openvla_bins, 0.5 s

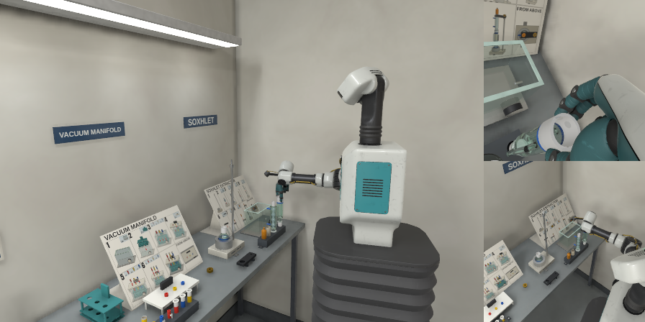R 220 215 1821, 3 98 19, -6 -19 98, 32, tips 15 21 124, 24 70 125, 6 68 125, -10 40 58, -21 40 53. Base. Camera 766, -1 -98 -19

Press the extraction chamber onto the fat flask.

130 96 58 126 134 90 47 129 132 126 127 125 127 128 126 127 127 129 127 128 129 127 128 128 128
